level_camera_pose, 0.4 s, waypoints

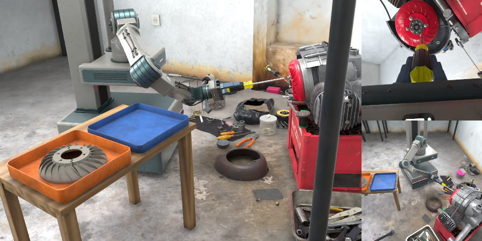R 217 577 1589, 98 -18 -12, 22 76 61, 31. Base. Camera 952, -2 42 91, 100 6 0
R554644647598482488522576561031 B500500500

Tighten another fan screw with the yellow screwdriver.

R553645648598482488522587545021
